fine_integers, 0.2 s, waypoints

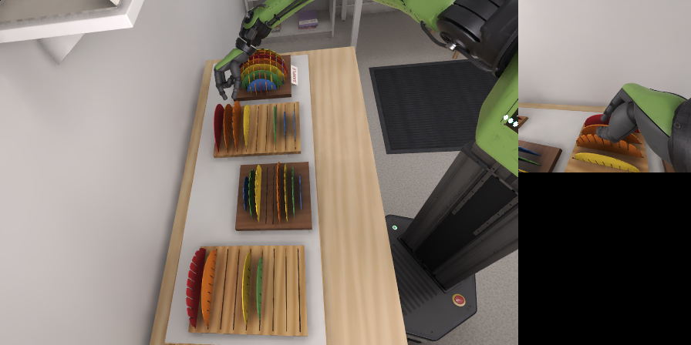R 381 -630 170, 35 56 -75, 81 -58 -5, 4, tips 15 33 124, 16 61 126, 6 43 74, -10 41 66. Base. Camera 556 87 843, -14 -52 -84, -87 48 -15
38099,-63032,17023,-23587,-11816,-8563,441,1529,3261,12439,1589,6055,12591,619,4350,7407,-976,4050,6573,0,0,0

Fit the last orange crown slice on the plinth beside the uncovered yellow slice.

38150,-62981,16195,-23599,-11810,-8554,439,1544,3246,12432,1580,6047,12590,617,4352,7419,-974,4050,6582,4,0,-5
